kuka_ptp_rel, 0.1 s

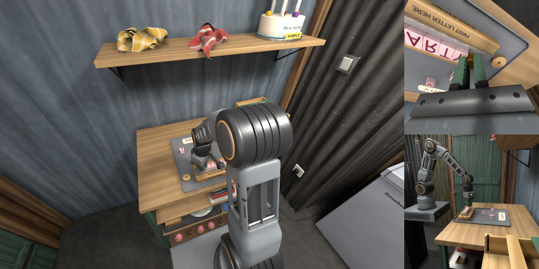R joints 2 15 123 0 42 141, 427 -11 933, 1 0 -100, -61 80 0, 12. Torso joints 489. Base. Camera 18 138 1523, 69 -25 -67, -34 -94 0

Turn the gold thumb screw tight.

PTP_REL {A1 -0.05, A2 -0.11, A3 0.14, A4 -0.13, A5 -0.04, A6 8.82}
GRIP(11.6)
